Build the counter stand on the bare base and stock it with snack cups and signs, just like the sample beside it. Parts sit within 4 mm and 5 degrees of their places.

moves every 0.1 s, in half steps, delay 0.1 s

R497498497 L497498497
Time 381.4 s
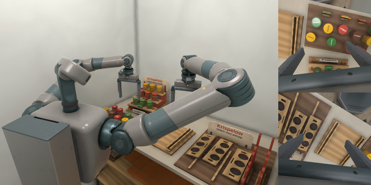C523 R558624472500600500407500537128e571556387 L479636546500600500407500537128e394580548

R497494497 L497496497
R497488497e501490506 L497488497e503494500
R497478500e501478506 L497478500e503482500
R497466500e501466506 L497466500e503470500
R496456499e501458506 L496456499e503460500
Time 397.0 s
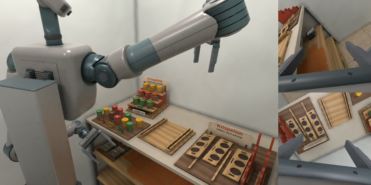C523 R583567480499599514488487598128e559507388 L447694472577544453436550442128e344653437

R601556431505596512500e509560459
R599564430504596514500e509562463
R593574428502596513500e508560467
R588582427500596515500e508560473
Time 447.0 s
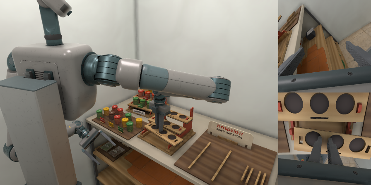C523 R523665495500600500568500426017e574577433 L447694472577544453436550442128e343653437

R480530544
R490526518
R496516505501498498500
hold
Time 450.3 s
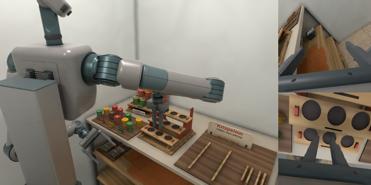C523 R527664498500600499580500440033e574574429 L447694472577544453436550442128e343653437

R601474443500454500500
R603482450500454500500
R603486457500454500500
R603488465500454500500
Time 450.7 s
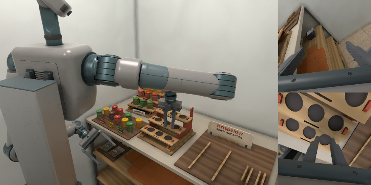C523 R545660489500600500593500464033e575565413 L447694472577544453436550442128e344653437

R604488469501454498500
R603488477501452498500
R604486482501452498500
R604486490500452500500
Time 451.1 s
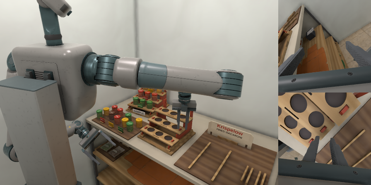C523 R563658484500600500600500491033e574560405 L447694472577544453436550442128e343653437

R604488496501454498500
R603488505501454498500
R603488511501454498500
R604488517501452498500
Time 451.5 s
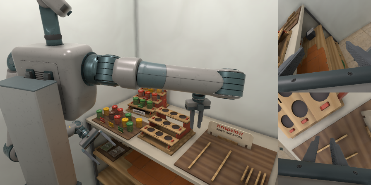C523 R582656483500600500598500519033e574560405 L447694472577544453436550442128e343653437

R604488522501452498500
R604488530501452498500e509508553
R604488536501454498500
R605488545501454498500
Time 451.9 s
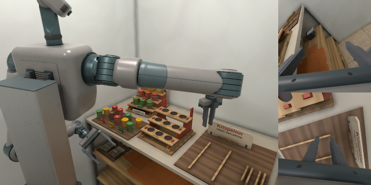C523 R600655488499600500589501546033e575561412 L447694472577544453436550442128e343653437

R602490548501454498500
R592494549501458498500
R580498548499464497500
R558504537499474497500
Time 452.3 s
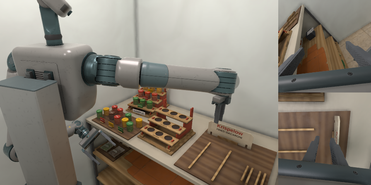C523 R618654496499600500574501567033e576565427 L447694472577544453436550442128e343653437

R538508526499482497500
R519508512501490496500
hold
hold
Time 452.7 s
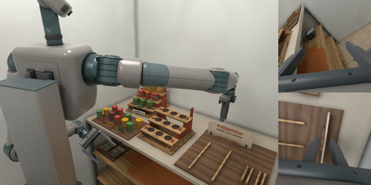C523 R625655501499600500566501575033e575567434 L447694472577544453436550442128e343653437

hold
hold
R498508499500500500503
R498520499
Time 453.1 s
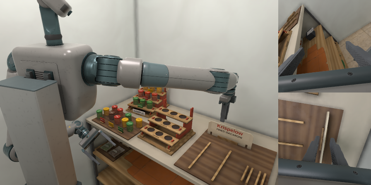C523 R625655500500600500566500575033e575567434 L447694472577544453436550442128e343653437

R498538499
R498552499
R498558499
R496554499
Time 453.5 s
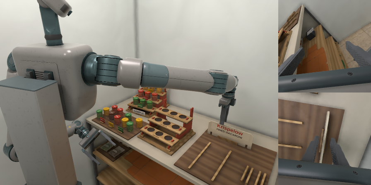C523 R625663501500600500566500575036e575571437 L447694472577544453436550442128e343653437

R496542499
R496528499500500500500
R498514499
hold
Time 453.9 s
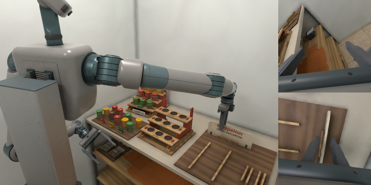C523 R625670501500600500566500575036e574574439 L447694472577544453436550442128e343653437

hold
hold
R496496499500500500464
hold
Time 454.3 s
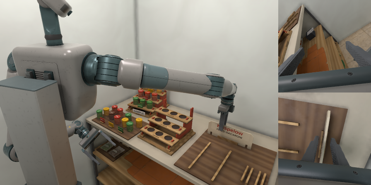C523 R625671501500600500566500575028e574574439 L447694472577544453436550442128e343653437

hold
hold
R496494499
R496480499
R496462499
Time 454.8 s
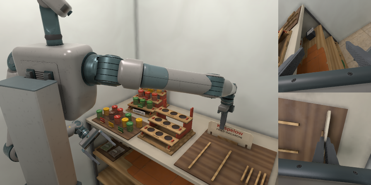C523 R625670501499600500566500575005e574574439 L447694472577544453436550442128e343653437

R492440506
R482426517
R460418540
R439414563
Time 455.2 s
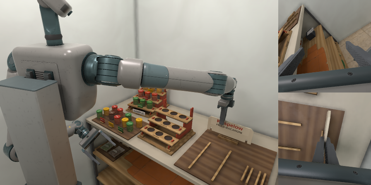C523 R623659503500600500566500575005e575569437 L447694472577544453436550442128e343653437

R421418578
R412422582
R404428579500502500500
R399428576e498478535
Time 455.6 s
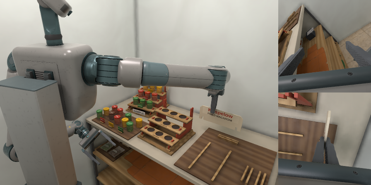C523 R609646517500600500567500575005e575565440 L447694472577544453436550442128e343653437

R395430570e497476537
R392430565e496478541
R389432560e495480538
R385430554e494480540
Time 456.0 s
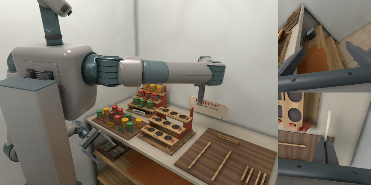C523 R591635530500600500567500574005e575561446 L447694472577544453436550442128e343653437

R383432546e493480542
R379432540e493480537
R376436535500502500500e491480543
R376444529
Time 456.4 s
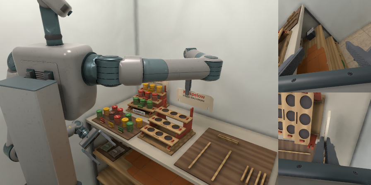C523 R571623537501600500567499574005e573557452 L447694472577544453436550442128e343653437

R387460521
R404480514
R435502507
R463520503
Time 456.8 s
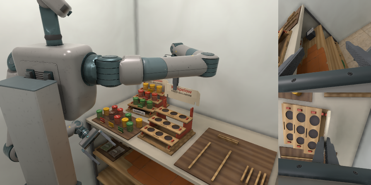C523 R554619541501600500568499574005e572556458 L447694472577544453436550442128e343653437

R485520500
hold
R496500499
hold
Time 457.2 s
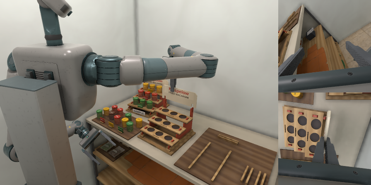C523 R552622541500600500568500574005e572557458 L447694472577544453436550442128e343653437

hold
hold
hold
R499502497
R499506497
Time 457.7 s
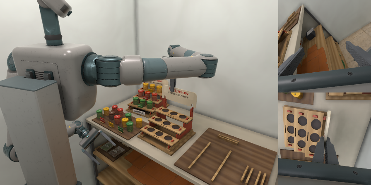C523 R552622541500600500568500574005e572557459 L447694472577544453436550442128e343653437

R498508499
R498510499
R496510499
R496510499
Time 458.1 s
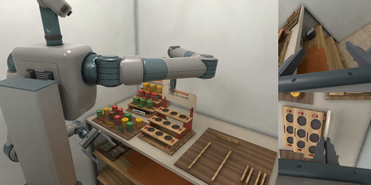C523 R552624541500600500568500574005e572558458 L447694472577544453436550442128e343653437

R496510499
R496510499
R497510497
R497510497
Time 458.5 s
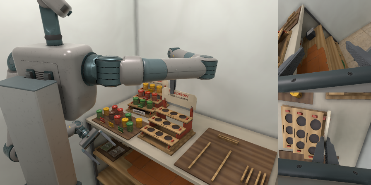C523 R552627541500600500568500574005e572559459 L447694472577544453436550442128e343653437

R498510499
R498510499
R498510499
R496510499
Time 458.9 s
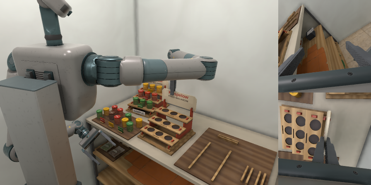C523 R552629541500600500568500574005e572560458 L447694472577544453436550442128e343653437

R496510499
R496510499
R498510499
R498510499502500501500
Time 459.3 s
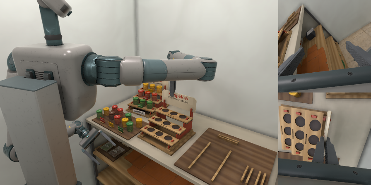C523 R552631541500600500568500573005e571561459 L447694472577544453436550442128e343653437

R498510499
R498510499
R498510499
R498512499
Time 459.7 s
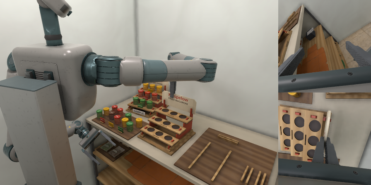C523 R552633541499600500568500573005e571562458 L447694472577544453436550442128e343653437

R498512499
R498510499
R498510499
R498510499
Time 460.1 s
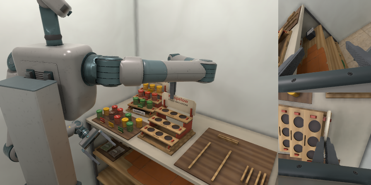C523 R552636541499600500568500573005e571563458 L447694472577544453436550442128e343653437

hold
hold
hold
R498498499500500500540
R498496499500500500540
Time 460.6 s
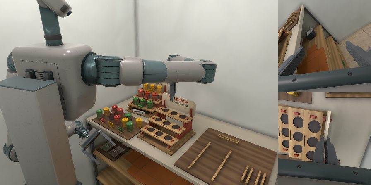C523 R552637541500600500568500573005e571564458 L447694472577544453436550442128e343653437

R498494499501500498540
R498488499501500498540
R498472499501500498540
R496454499500500500540
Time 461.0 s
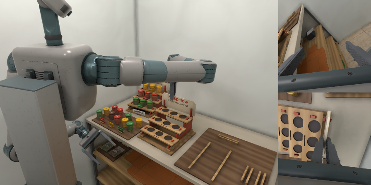C523 R552635541500600500568500573041e571563458 L447694472577544453436550442128e343653437

R493436496500498500517
R488428492500496500500
R472442483500490500500
R453470471500480500500e504484489
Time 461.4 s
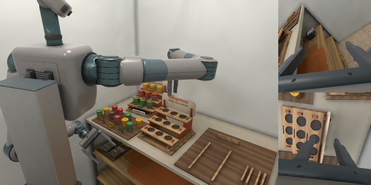C523 R551625540500600501566500575058e572559458 L447694472577544453436550442128e343653437

R428508461500470500500e504498489 Le501500503
R409538455500460500500
R398564456498456499500
R394572465498454499500
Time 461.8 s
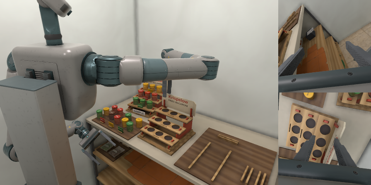C523 R537629534500600501549499587058e572560456 L447694472577544453436550442128e343653437

R393580475498454499500
R391582485499454502500
R391582494499456502500
R391580502499456502500
